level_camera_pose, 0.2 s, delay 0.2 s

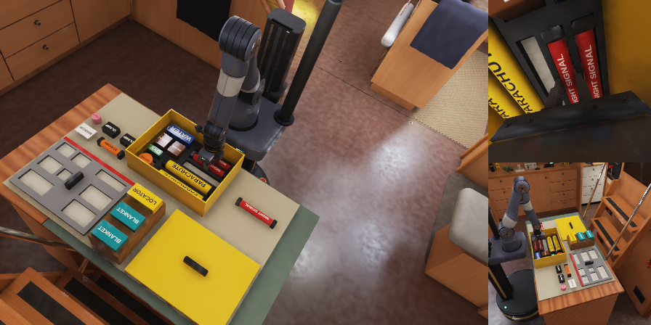R 84 1146 766, 0 100 0, 53 -1 85, 25. Base. Camera 1191, 16 81 56, 98 -19 0
R521786442500600500553499585025 B500500500

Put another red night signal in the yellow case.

R521787442500600500553500585040
